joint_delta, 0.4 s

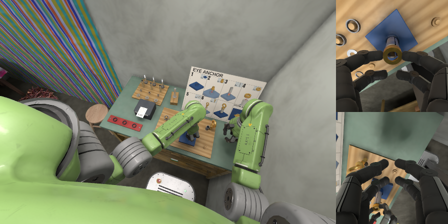R joints 2 -36 84 58 130 134 -74, 436 -207 182, 1 0 -100, -93 -38 -1, 10, tips 18 -13 147, 18 13 147, -18 13 147, -18 -13 147. L joints -30 -31 93 26 33 -105 115, 411 4 109, 0 0 -100, -62 -78 0, 25, tips 18 21 131, 18 -20 130, -18 -15 128, -18 15 128. Torso joints 818. Base. Camera 96 21 849, 48 16 -86, 32 -95 0

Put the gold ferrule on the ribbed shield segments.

R500489527480505493505500t500500500i500500500m500500500r500500500 L500511463528502496502485t500496498i500506498m500500500r500500500 T496 B500500500
